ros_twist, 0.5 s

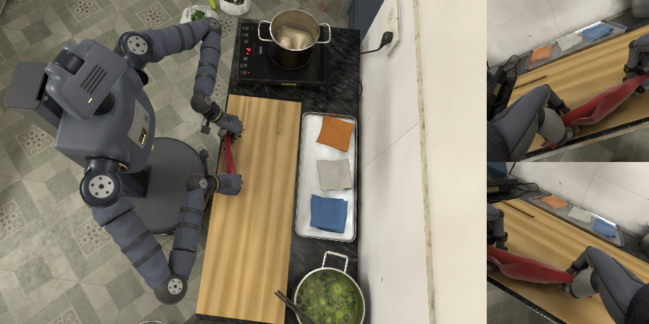R 415 -76 778, 1 31 -95, 100 5 3, 0, tips 13 32 126, 17 49 125, 7 44 67, -10 42 60, -22 40 54. L 396 72 776, 1 -29 -96, -100 -9 2, 10, tips 15 -19 124, 18 -44 123, 6 -44 68, -10 -41 61, -22 -41 54. Base. Camera 473 -404 2007, -2 31 -95, 100 9 1

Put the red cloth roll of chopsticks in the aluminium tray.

right_twist: {linear: {x: 0.021, y: -0.004, z: 0.038}, angular: {x: -0.03, y: 0.09, z: -0.01}}
right_gripper: {position: 0.000}
right_thumb: {thumb_x: 0.000, thumb_y: 0.000, thumb_z: 0.000}
right_index: {index_x: 0.000, index_y: 0.000, index_z: 0.000}
right_middle: {middle_x: 0.000, middle_y: 0.000, middle_z: 0.000}
right_ring: {ring_x: 0.000, ring_y: 0.000, ring_z: 0.000}
right_little: {little_x: 0.000, little_y: 0.000, little_z: 0.000}
left_twist: {linear: {x: 0.027, y: 0.001, z: 0.038}, angular: {x: -0.02, y: -0.01, z: -0.01}}
left_gripper: {position: 0.008}
left_thumb: {thumb_x: 0.000, thumb_y: 0.000, thumb_z: 0.000}
left_index: {index_x: 0.000, index_y: 0.000, index_z: 0.000}
left_middle: {middle_x: 0.000, middle_y: 0.000, middle_z: 0.000}
left_ring: {ring_x: 0.000, ring_y: 0.000, ring_z: 0.000}
left_little: {little_x: 0.000, little_y: 0.000, little_z: 0.000}
cmd_vel: {linear: {x: 0.000, y: 0.000}, angular: {z: 0.000}}
